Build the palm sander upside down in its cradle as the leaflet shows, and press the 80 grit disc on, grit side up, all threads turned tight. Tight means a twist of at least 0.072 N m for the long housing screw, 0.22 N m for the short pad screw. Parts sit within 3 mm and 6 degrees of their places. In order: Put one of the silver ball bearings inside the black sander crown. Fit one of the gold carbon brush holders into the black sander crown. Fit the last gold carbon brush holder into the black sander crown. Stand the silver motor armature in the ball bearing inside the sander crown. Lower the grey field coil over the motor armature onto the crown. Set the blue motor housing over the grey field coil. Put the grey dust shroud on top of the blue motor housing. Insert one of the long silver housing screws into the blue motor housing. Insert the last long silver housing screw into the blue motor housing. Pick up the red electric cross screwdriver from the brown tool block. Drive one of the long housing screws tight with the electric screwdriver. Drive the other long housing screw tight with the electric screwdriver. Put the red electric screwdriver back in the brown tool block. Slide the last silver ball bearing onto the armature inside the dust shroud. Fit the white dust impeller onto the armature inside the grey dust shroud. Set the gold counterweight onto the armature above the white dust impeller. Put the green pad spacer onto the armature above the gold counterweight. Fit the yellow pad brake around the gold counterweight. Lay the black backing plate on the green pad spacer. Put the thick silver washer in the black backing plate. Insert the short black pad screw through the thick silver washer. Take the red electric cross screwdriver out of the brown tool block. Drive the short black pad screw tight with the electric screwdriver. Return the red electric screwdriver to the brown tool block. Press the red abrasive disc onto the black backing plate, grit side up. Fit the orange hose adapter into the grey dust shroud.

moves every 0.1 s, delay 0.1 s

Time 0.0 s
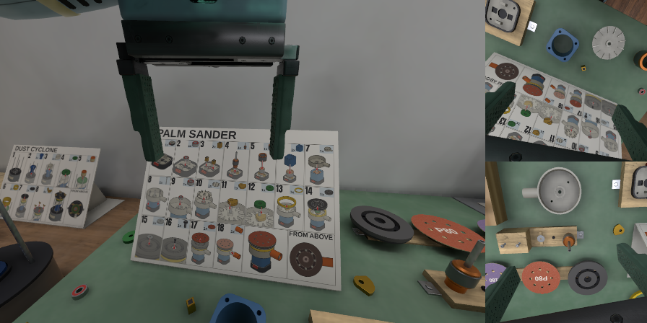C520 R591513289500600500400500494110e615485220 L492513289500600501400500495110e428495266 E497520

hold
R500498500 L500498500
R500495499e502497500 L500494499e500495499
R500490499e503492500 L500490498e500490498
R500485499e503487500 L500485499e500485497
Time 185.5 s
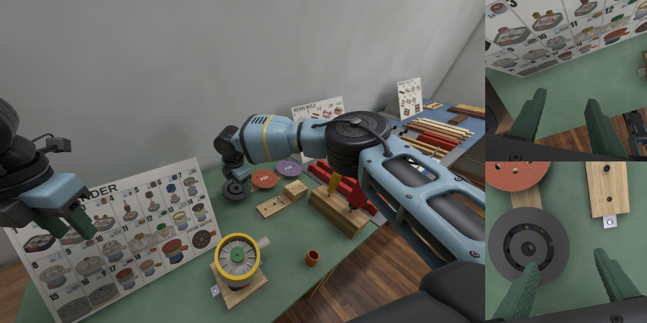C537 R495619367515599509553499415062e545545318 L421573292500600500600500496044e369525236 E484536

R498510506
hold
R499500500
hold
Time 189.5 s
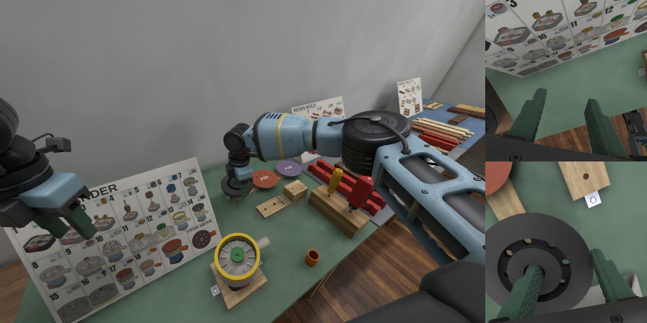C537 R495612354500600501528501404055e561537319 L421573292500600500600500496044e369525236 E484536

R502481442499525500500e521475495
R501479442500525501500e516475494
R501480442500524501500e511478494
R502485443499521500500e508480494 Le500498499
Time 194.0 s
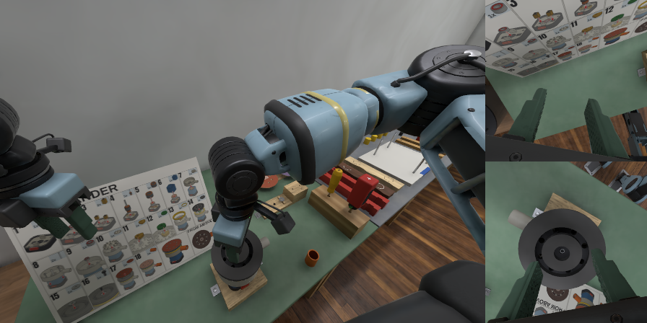C537 R498592302500600499468499405052e571517314 L421573292500600500600500496044e369524236 E484536

R530511549500514500500
R529515549500515500494
R529516549501515500500
R529517549501516500494
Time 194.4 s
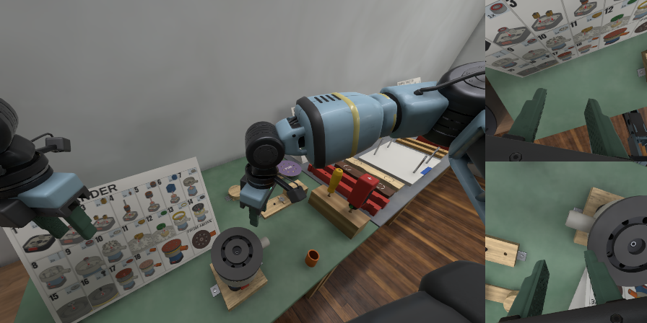C537 R511598323500600499448499415041e584522313 L422573292500600500600500496044e369524235 E484536

R529517549501517500500e516511498
R529517549501516500500e510509499
R529516549501516500500
R529520547500515500500
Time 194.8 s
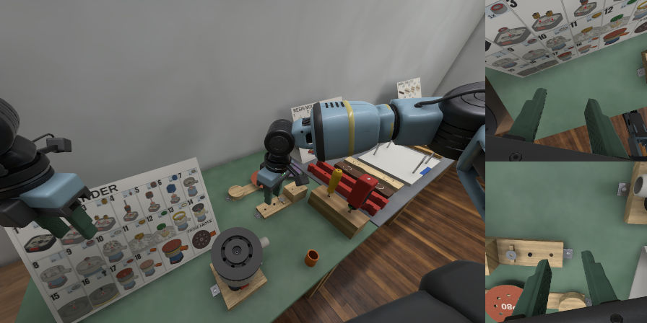C537 R523606345500600499428499430035e589528313 L421574292500600500600500496044e369524236 E484536

R528522547501514500500
R525528542501512500497
R519533533501509500500
R512534523501506500500e490518506
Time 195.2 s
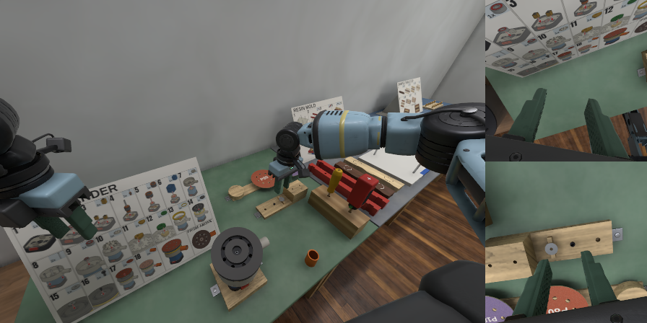C537 R534618364500600499417500445032e588538315 L421573292500600500600500496044e369524235 E484536

R506531513501503500500
R501524505
R500513501
hold
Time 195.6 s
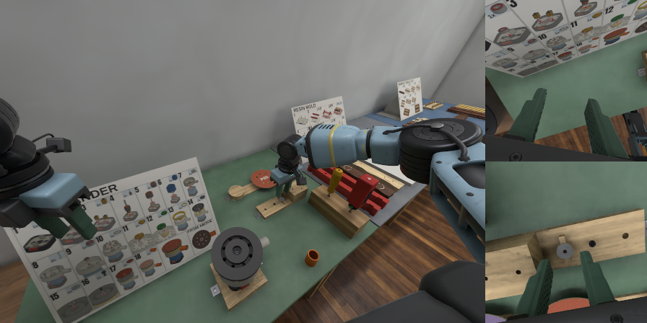C537 R536628367500600500415500447032e586543316 L421573292500600500600500496044e369524235 E484536

hold
hold
R501508500
R502517500
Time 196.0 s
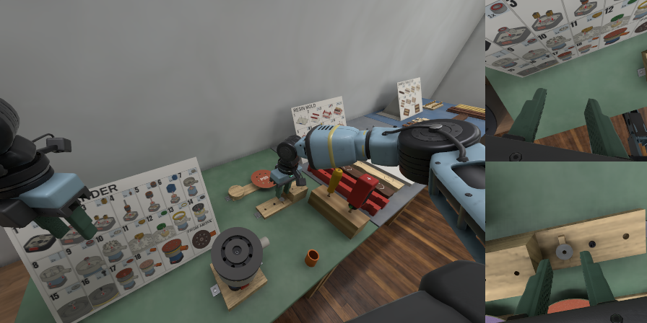C537 R536630367500600500415500447032e586544316 L421573292500600500600500496044e369524236 E484536

R501519500
R500515501500500500468
R500509500
hold
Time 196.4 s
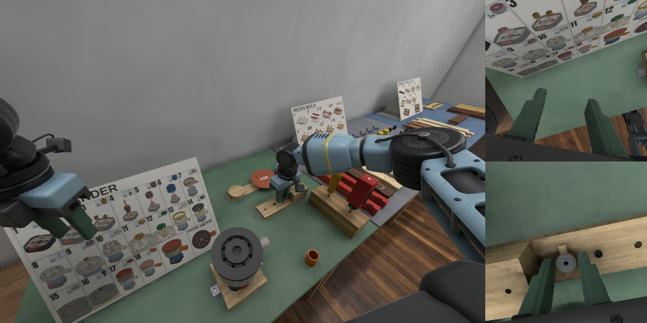C537 R536636367500600500415500447022e584547317 L421573292500600500600500496044e369524235 E484536

hold
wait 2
R499487498
R496472494e505481498
R489461483e508473496
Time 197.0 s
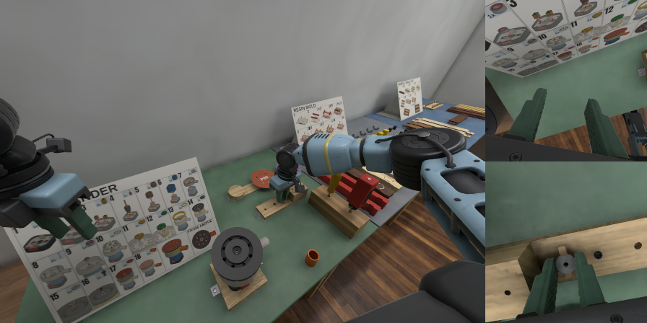C537 R536632366500600500415500447021e586543316 L421573292500600500600500496044e369524235 E484536

R482460471e509472494
R476464463
R472468458
R471474454
